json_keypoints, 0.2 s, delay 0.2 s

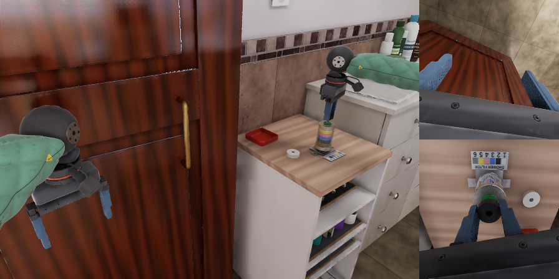R 730 -600 151, 0 0 -100, -14 99 0, 31. L 751 313 171, 0 0 -100, 0 100 0, 110. Base. Camera 244 397 596, 67 -57 -47, -65 -76 -1
{"right": {"points": [729.5, -600.4, 270.8, 733.4, -625.5, 150.8, 726.2, -574.6, 150.9]}, "left": {"points": [751.4, 312.4, 291.2, 751.2, 377.6, 171.3, 751.2, 247.6, 171.1]}, "base": [0.0, 0.0, 0.000]}

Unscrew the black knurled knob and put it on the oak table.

{"right": {"points": [741.5, -620.3, 287.5, 743.6, -643.0, 167.4, 740.0, -596.5, 167.6]}, "left": {"points": [751.0, 312.8, 291.3, 750.9, 377.9, 171.4, 751.0, 247.9, 171.3]}, "base": [0.0, -0.1, 0.000]}
